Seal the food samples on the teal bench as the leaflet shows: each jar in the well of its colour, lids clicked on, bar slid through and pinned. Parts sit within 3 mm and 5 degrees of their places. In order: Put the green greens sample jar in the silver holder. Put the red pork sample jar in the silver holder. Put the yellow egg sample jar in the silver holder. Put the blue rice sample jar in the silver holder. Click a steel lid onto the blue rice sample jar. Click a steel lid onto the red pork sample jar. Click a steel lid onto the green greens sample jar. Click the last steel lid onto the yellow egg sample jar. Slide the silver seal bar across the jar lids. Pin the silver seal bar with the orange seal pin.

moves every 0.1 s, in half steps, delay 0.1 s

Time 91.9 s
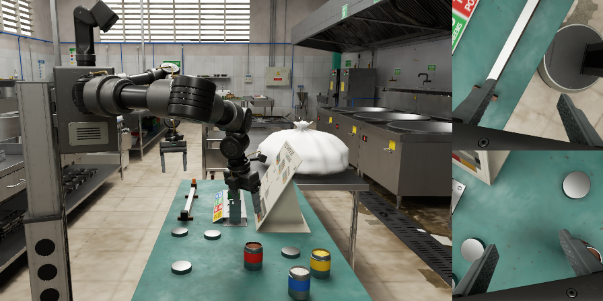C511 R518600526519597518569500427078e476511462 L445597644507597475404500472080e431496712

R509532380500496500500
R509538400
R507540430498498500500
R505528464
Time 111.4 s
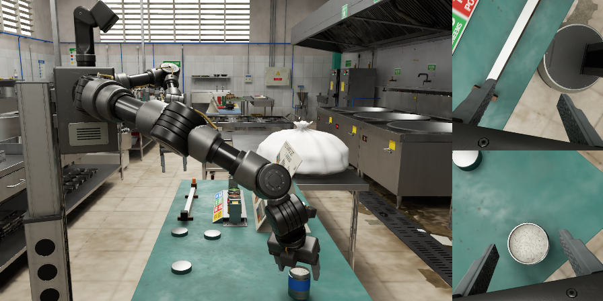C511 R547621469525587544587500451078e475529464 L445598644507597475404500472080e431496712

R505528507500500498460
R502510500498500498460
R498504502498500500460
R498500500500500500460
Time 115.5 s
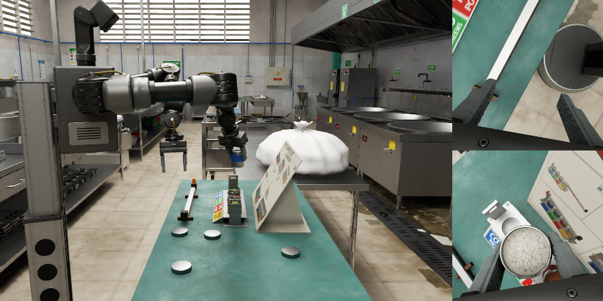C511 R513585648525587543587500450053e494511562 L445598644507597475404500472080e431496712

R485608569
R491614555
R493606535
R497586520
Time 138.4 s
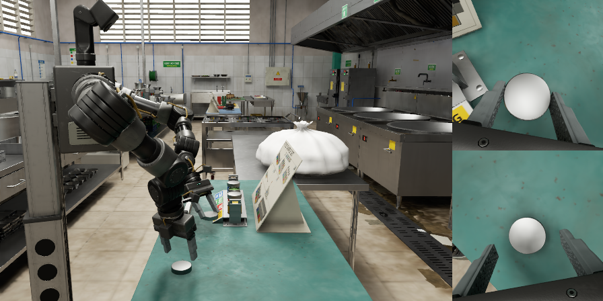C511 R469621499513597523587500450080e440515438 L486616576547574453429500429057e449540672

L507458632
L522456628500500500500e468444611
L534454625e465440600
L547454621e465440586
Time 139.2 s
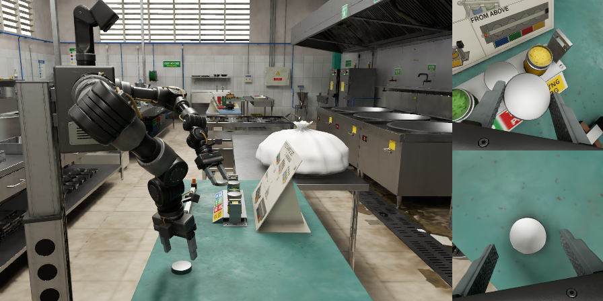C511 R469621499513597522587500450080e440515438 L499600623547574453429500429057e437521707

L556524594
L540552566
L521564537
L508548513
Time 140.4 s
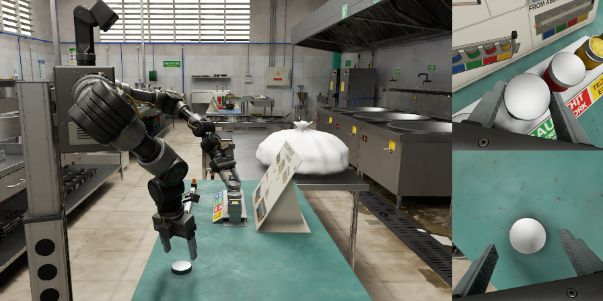C511 R469621499513597522587500450080e440515438 L509612640547574453429500429057e434529708

L500520500
L498522500
L500522500
L500524502
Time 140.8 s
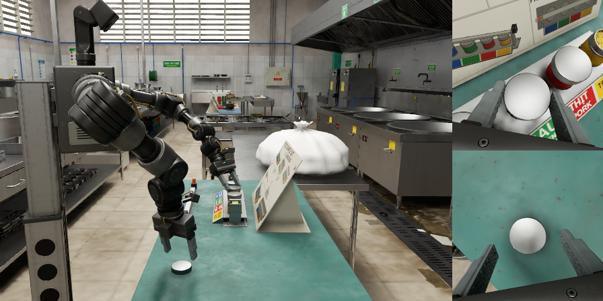C511 R469620499513597522587500450080e440515438 L509615640548574452429500429057e434531707

L500526502
L500528502
hold
hold
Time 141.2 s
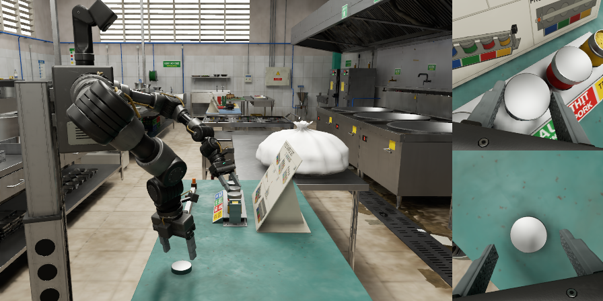C511 R468620499513597522587500450080e440515438 L509615640549573452429500429057e434532707

R505522505 L500516502
R507544507 L498506502503500504513
R507556509 L500504502
R505548507
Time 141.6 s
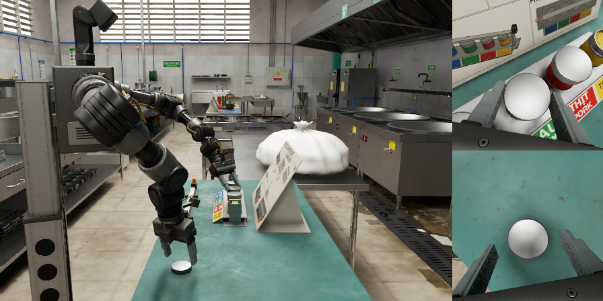C511 R469627500513597522587500450080e445518440 L509615640548574452429500429064e434532707

R503532504 L500500500
R500518500500500500460
R500508500500500500460
R500502502500500500460 L500496500
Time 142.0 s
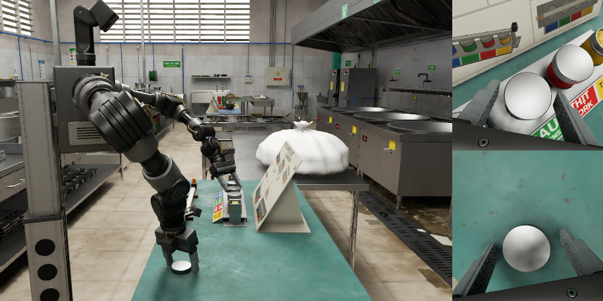C511 R470632500512597522587500451080e448520442 L509615640547574453429500429070e434531707

R500500502 L500476502e501476506
R500500502500502500460 L495452509500498500472
R498500500500502500490 L473444535502498502500
R500494502500500500490 L450452560505498505500
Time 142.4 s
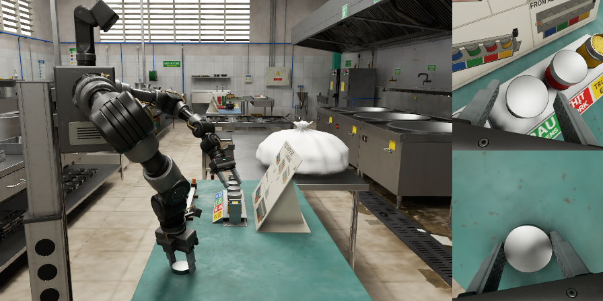C511 R470632500513597522587500450057e448520442 L508608642547575453430500429056e433525710

R503472508500500500490 L432464588507498507500
R509448525 L425470599509498509500
R521434555 L417474608510496513500e431446564
R533436585 L417476608512496514500
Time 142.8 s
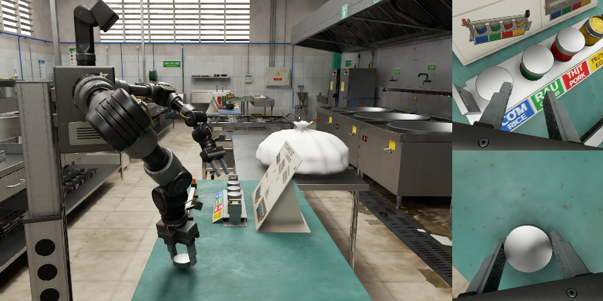C511 R472622507513597523586500450057e448518442 L492601663543581460432500427042e420516724

R543440602e593504558 L417478610512496514500
R546444609 L420482607510496513500
R546446611 L432484590507498511500
R544448613 L444488571
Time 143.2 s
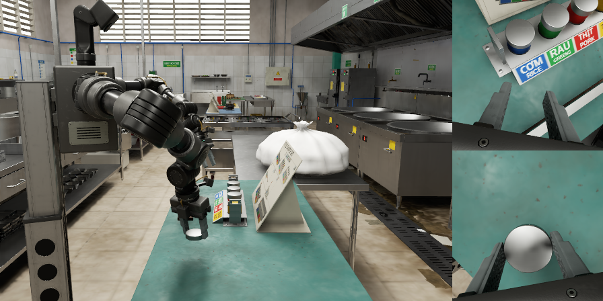C511 R480613525513597523586500450057e467519454 L479598680539586466434500425042e405508733

R544448613 L466492542502500502500
R546450613e596472613 L486498516502500502500
R546452613e586464618
R548454613
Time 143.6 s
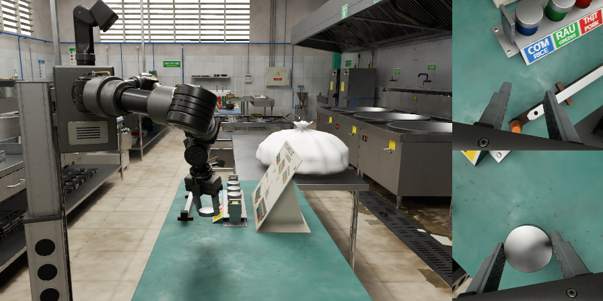C511 R489603547513597522586500450057e485514475 L475597685537586466433500425042e400507736

R546456615
R546460615
R545464617
R547474619
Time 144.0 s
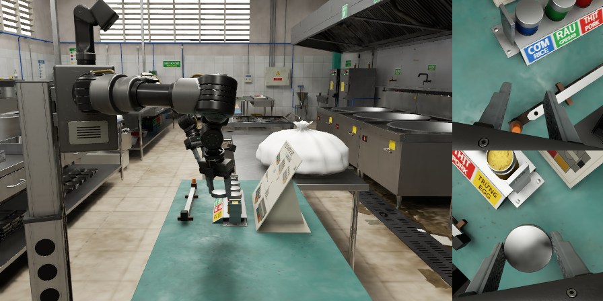C511 R498595569512597522586500450057e496508497 L475597685537587467433500425042e401507735

R549490619e529490623 L500500500
R547510617e521504620
R541542602e515526603
R532570583
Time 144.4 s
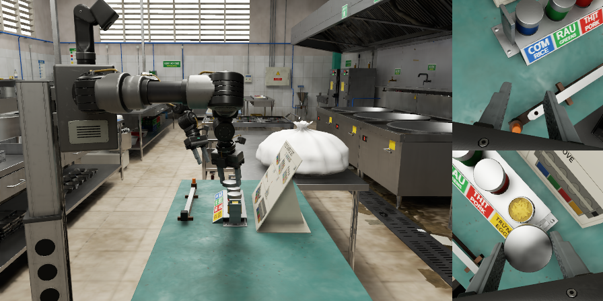C511 R507597592512597522587500450057e501509520 L475597686537587467433500425042e401507735

R520582551
R511574524
R503550504
hold
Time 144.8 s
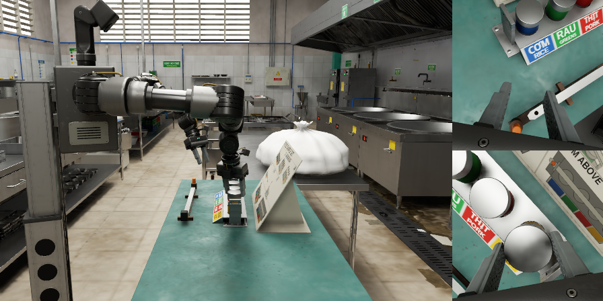C511 R510610599513597522586500450057e500518528 L475597686537587466433500425042e400507736

hold
hold
hold
R500508500
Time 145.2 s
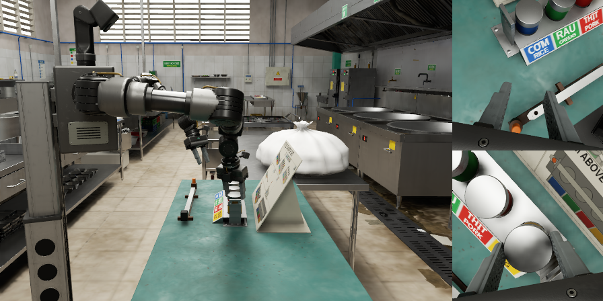C511 R510611599513597522586500450057e500519527 L475597686537587466433500425042e401507736

R502518500
R500522500
R500520500
R500520500
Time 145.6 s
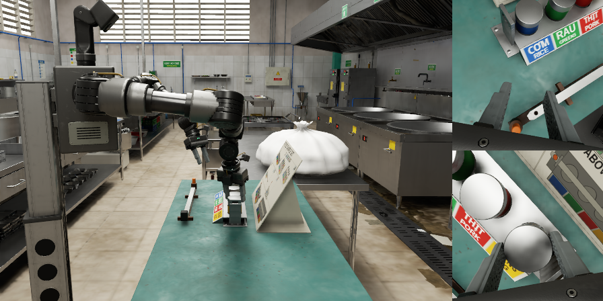C511 R510614599513597522587500450057e500521528 L475597685537587467433500425042e401507736

R500522500
R500522500
R500522498
R500524498
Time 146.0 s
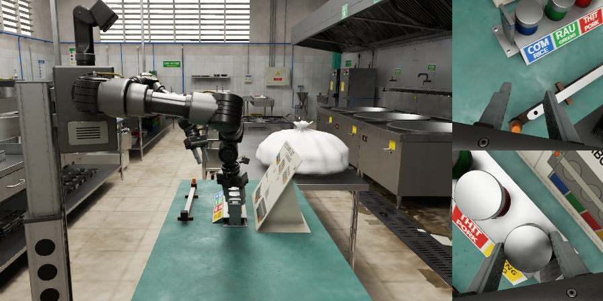C511 R510616599514596523586500450057e500523528 L474597685537587467433500425042e401507736

R500526498
hold
R500522498498500502500
R500520498
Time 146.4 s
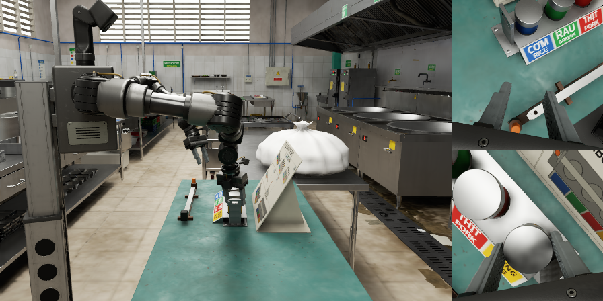C511 R510617599514596523587500450057e500524528 L474597685537587467433500425042e401507736

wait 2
R500512498
R500504498498500502513
hold
R500502498
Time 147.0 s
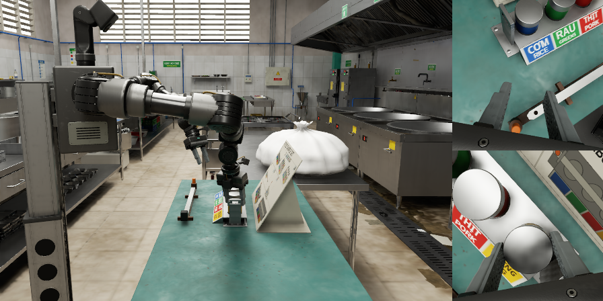C511 R510618599513597522587500450068e500524528 L475597686537587466433500425042e400507736

hold
R498492500
R498468500500502500500
R498436500500506502482
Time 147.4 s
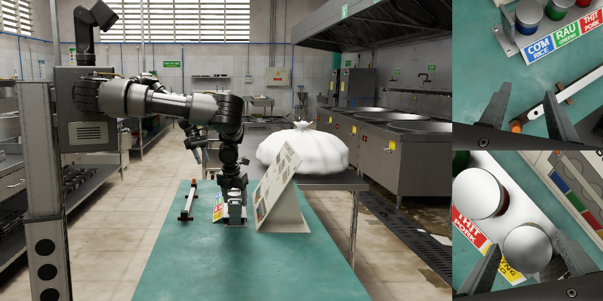C511 R510616599513597522587500450070e500523528 L474597685537587467433500425042e400507736

R492402497496520503500
R477388491491534505500e504418513 Le500498500
R449396485489546507500e501418522 Le500496500
R424424478489552509500e496420532
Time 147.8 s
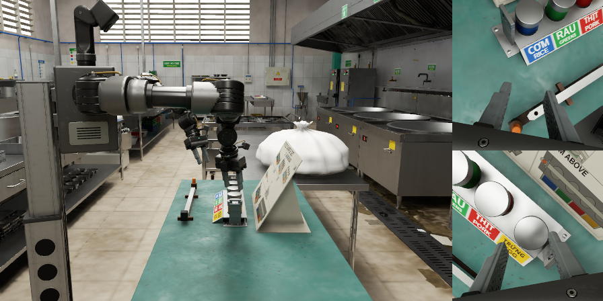C511 R504594597514598515572500431052e501509530 L475597686537587466433500425042e401507735

R399472471488560513500e492434545
R384512465488566515500e493464552
R379544466490570517500e495502554
R381560469492568517500e495520556
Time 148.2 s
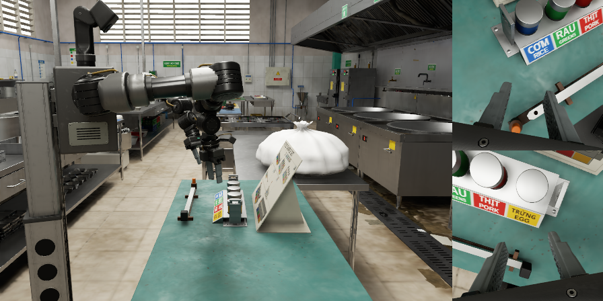C511 R485595592510599505542500409052e500501538 L474597686537587466433500425042e401507735

R385572469494562517500e496542548
R393576472496554514500
R416574479498540512500
R445566487499526508500
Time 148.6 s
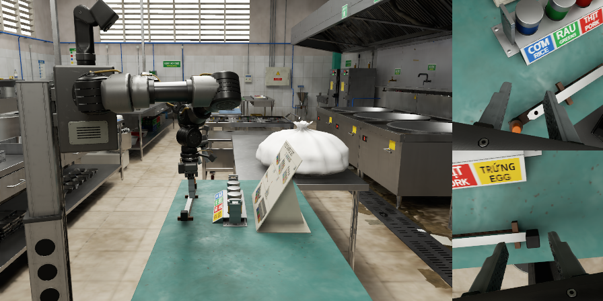C511 R465609587501600500506500400052e499512546 L474597686537587466433500425042e401507735

R475542493499514504500
hold
hold
hold
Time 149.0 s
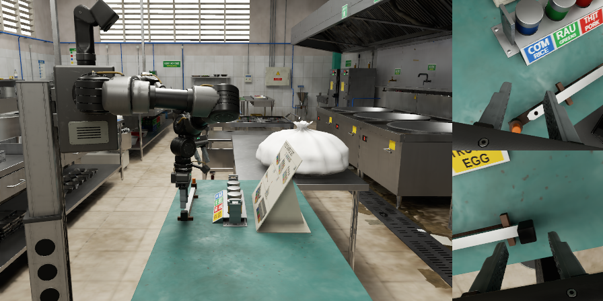C511 R462615586500600500500500400052e498517547 L475597685537587467433500425042e401507735

hold
hold
R500500498
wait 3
R502518500 L480520514507502507500
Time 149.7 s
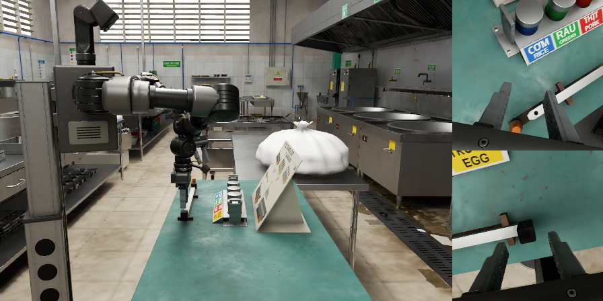C511 R462615586500600500500500400052e498517547 L474597686537587467433500425042e401507735

R502538500 L460542529512504514500
R502548500 L448558540520506521500
R502544500 L448558540521506523500
R500530500 L451552536520506521500e513520494
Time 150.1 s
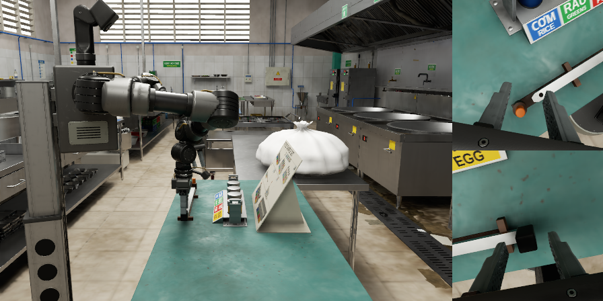C511 R462623586499600500500500400052e498524546 L465608693524594477431500428042e403508735

R500518498500498500460 L456544531516504516500e504524501
R500506500500500500460 L471528520
R498502502500500500460
R498500500500500500460
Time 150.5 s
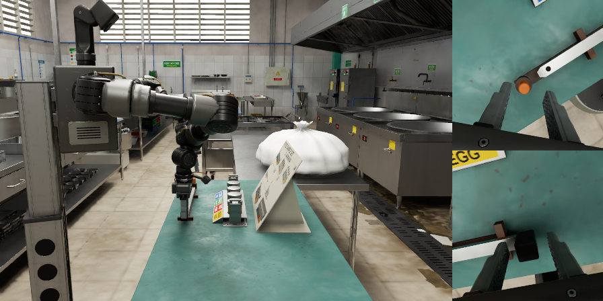C511 R462625586500600500500500400028e497526546 L460612696519596481430500429042e402511735

R500500500500500500465
hold
R501496496
R504474486
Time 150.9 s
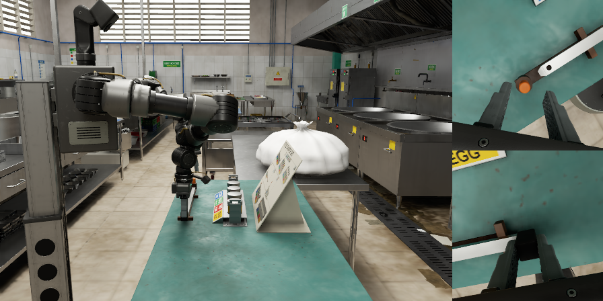C511 R462624586499600500500500400024e497526546 L460612696519596481430500429042e402511735

R508450471
R518438438502500498500e521440430
R527440403e518444391
R532446377502500500500e512448356
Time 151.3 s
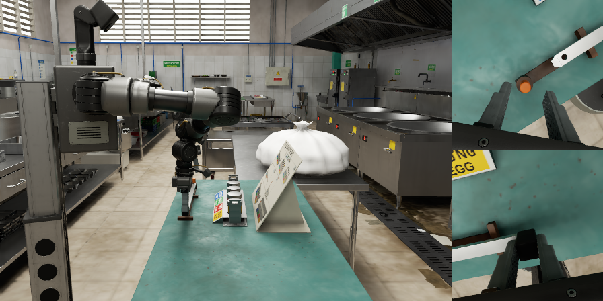C511 R465614575500600500501500400024e500517535 L460613697519596481430500429042e402511735

R535452369e502452341
R535458371e485456335
R534460373e469460333
R534460375e453462333
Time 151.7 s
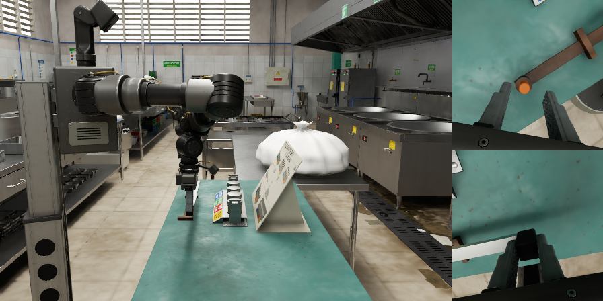C511 R472606550500600500501500400024e498508504 L461612696519596481430500429042e402511735

R535460371
R535462371
R535464369
R539468372
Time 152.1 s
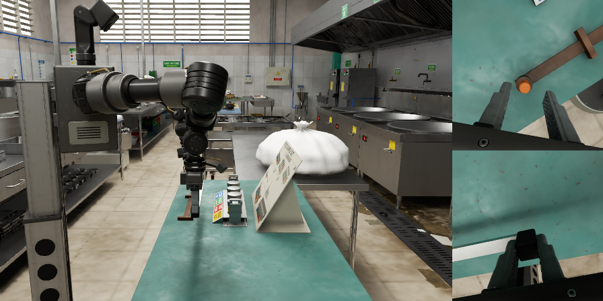C511 R479598522499600500501500400024e483503472 L460612696519596481430500429042e402511735

R541470372
R547476373
R553482374
R562496377
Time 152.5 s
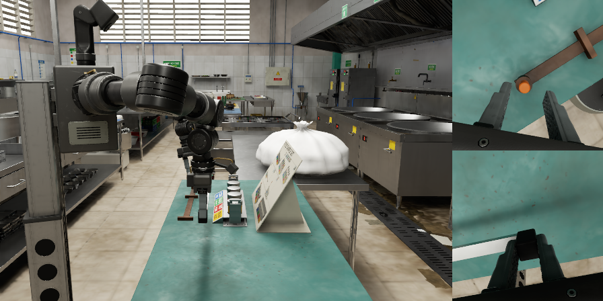C511 R486594501499600500501500400024e462505450 L460612696519596481430500429042e402511735

R572510382
R581534402
R588552425e519502512
R580562458e543504528
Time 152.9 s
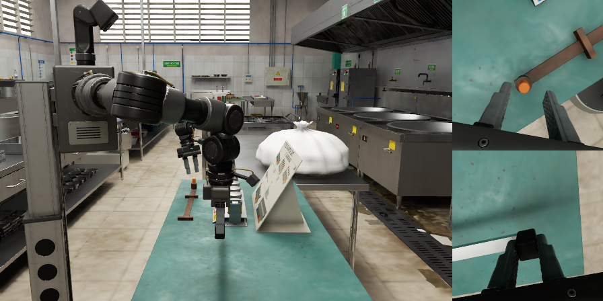C511 R503601480499600500501500400024e458508447 L460612696519596481430500429042e402511735

R567558484
R538538501
R516516504
hold
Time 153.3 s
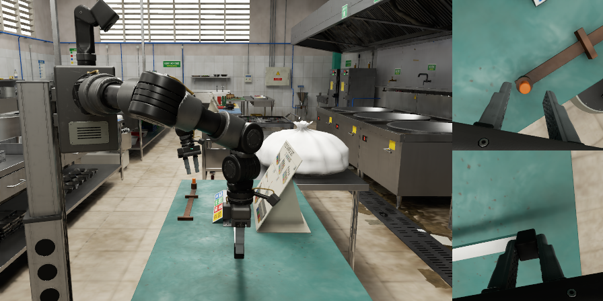C511 R509608479499600499501499400024e464509452 L461612696519596481430500429042e402511735

hold
hold
hold
hold
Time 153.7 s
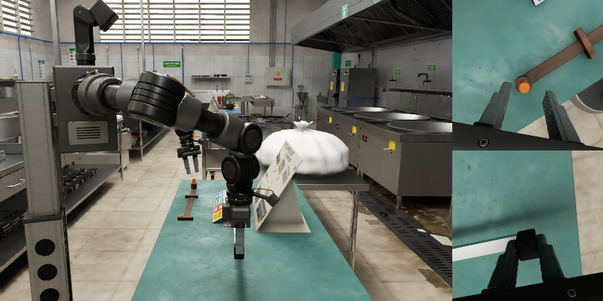C511 R509608479500600499501499400024e464509452 L460612696519596481430500429042e402511735

R501498504504500499500 L500500500
L500500500
hold
hold
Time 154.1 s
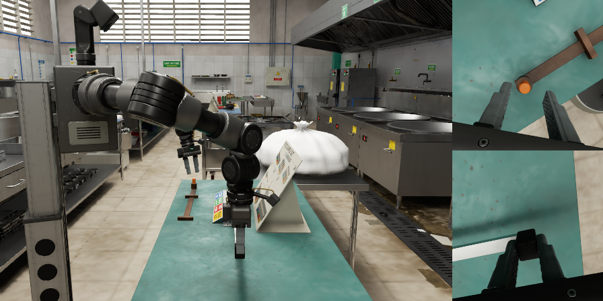C511 R509608479500600500501500400024e464509451 L460612696519596481430500429042e403511735

hold
R499498504
R499498506
R499498506
hold
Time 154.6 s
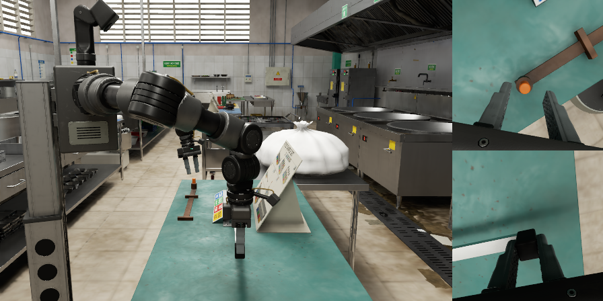C511 R509608480500600500500500400024e464509452 L461612696519596481430500429042e403511735

hold
hold
hold
hold
R498498500
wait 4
R502498502
R501498506
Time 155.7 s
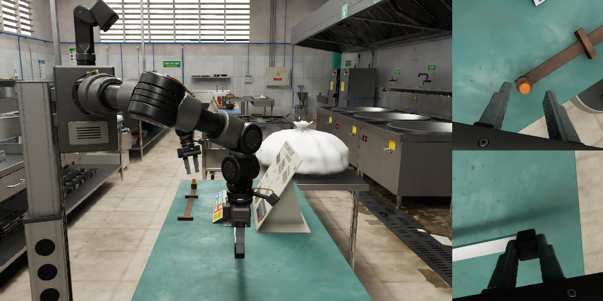C511 R509608480500600500501500400024e464509451 L461612696519596481430500429042e403511735

R501498510
R500498514
R500498514
R498498514
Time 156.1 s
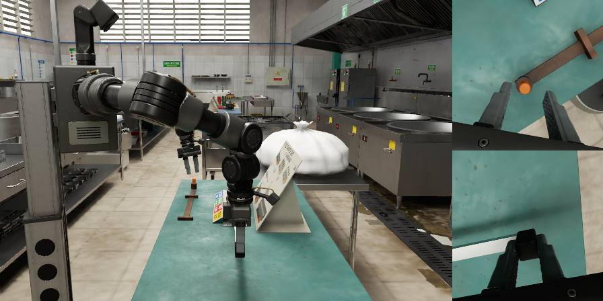C511 R510608482500600500501500400024e465509452 L461612696519596481430500429042e403511735

R498498514
R498498514
R500498514
R500500512
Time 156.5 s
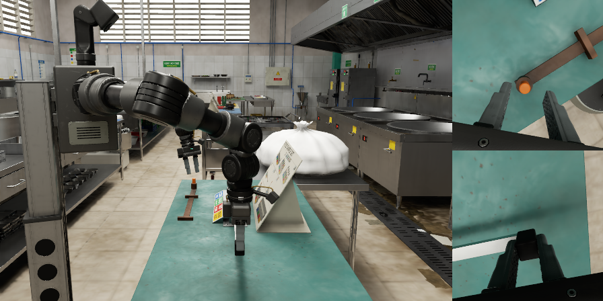C511 R510608484500600500501500400024e466509453 L461612696519596481430500429042e403511735

R501500510
R499498506
hold
hold
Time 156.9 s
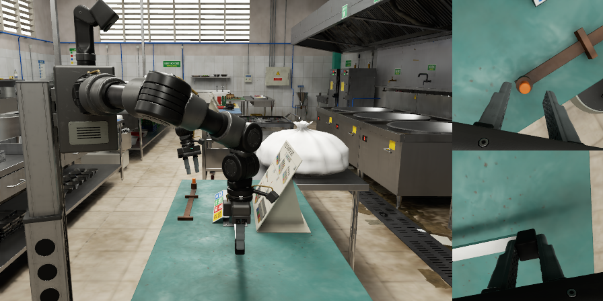C511 R510608486500600500501500400024e467509454 L461612696519596481430500429042e403511735

hold
R499500524
R498500550
R500498581
R500498597
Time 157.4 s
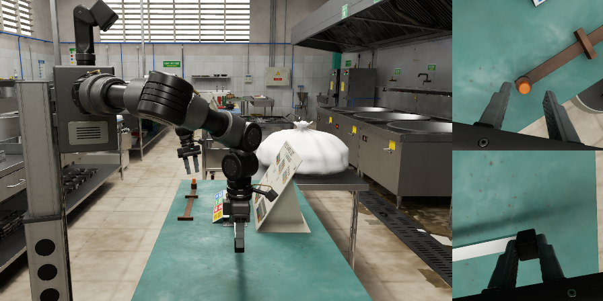C511 R509608491500600500500500400024e471509457 L460612696519596482430500429042e403511735

R498496607
R496498608
R499498605
R498498607
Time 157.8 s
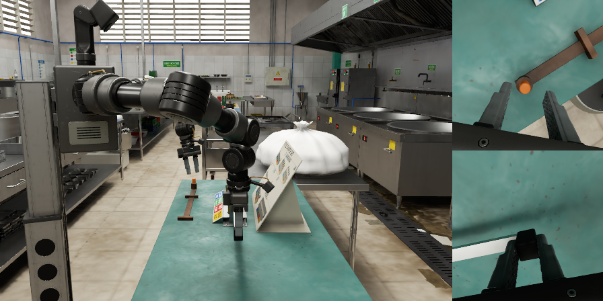C511 R509608511501600500500500400024e481509469 L461612696519596481430500429042e403511735

R498498607
R498498607
R498498607502498502500
R499498605
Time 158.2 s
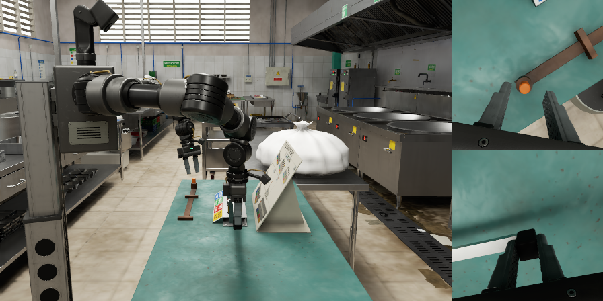C511 R509608532500600500500500400024e491510484 L461612696519596481430500429042e403511735

R497498604
R496498606e534488597 Le500500502
R496498606e529486601 Le500500502
R499498603
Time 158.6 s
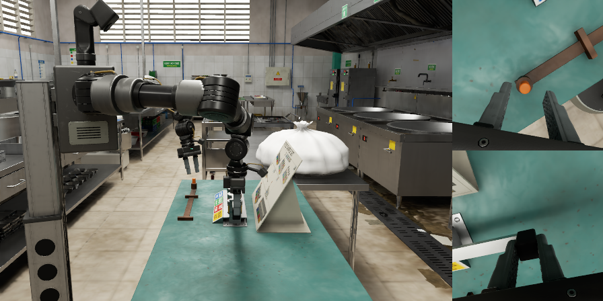C511 R509608555500600499500499400024e498509504 L461612696519596481430500429042e403511735

R499498587
R498498562
R498498534
hold
